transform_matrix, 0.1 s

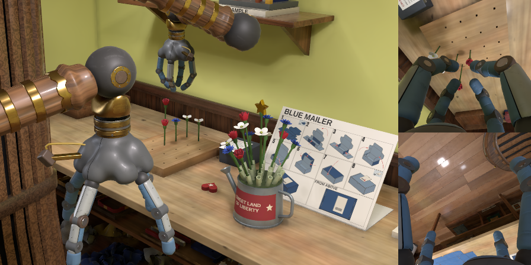R 497 -232 327, 0 0 -100, 0 100 0, 195, tips 0 -110 179, 109 0 179, 0 109 179, -109 0 179. L 1 772 295, -7 10 -99, 22 -97 -12, 35, tips 0 27 179, 28 0 178, 0 -27 179, -27 0 179. Camera 1037 -911 816, -46 82 -34, 87 49 2
right matrix: -1.000 0.000 -0.001 0.497 0.000 1.000 0.000 -0.232 0.001 0.000 -1.000 0.327; gripper: 0.195; thumb: 0.000 -0.110 0.179; index: 0.109 0.000 0.179; middle: 0.000 0.109 0.179; ring: -0.109 0.000 0.179
left matrix: 0.973 0.218 -0.071 0.001 0.225 -0.969 0.104 0.772 -0.046 -0.117 -0.992 0.295; gripper: 0.035; thumb: 0.000 0.027 0.179; index: 0.028 0.000 0.178; middle: 0.000 -0.027 0.179; ring: -0.027 0.000 0.179

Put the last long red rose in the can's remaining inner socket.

right matrix: -1.000 0.001 -0.002 0.497 0.001 1.000 -0.001 -0.232 0.002 -0.001 -1.000 0.327
left matrix: 0.974 0.220 -0.050 -0.036 0.224 -0.970 0.091 0.807 -0.029 -0.100 -0.995 0.282; gripper: 0.034; middle: 0.000 -0.026 0.179
